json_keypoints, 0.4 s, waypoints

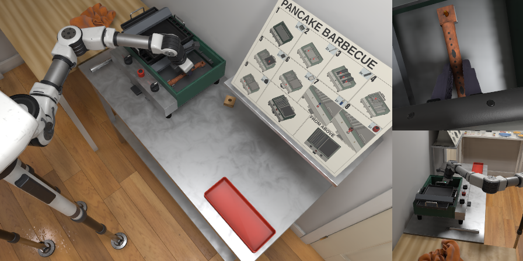R 842 -181 83, 34 -8 -94, -24 -97 -1, 17. Base. Camera 158 -706 1133, 39 27 -88, 58 -82 0
{"arm": {"points": [802.2, -171.9, 195.4, 846.9, -163.1, 82.9, 837.9, -199.5, 82.7]}, "base": [0.0, 0.0, 0.000]}

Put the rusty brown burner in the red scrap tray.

{"arm": {"points": [802.2, -171.9, 208.4, 844.8, -171.5, 95.8, 840.0, -191.0, 95.7]}}
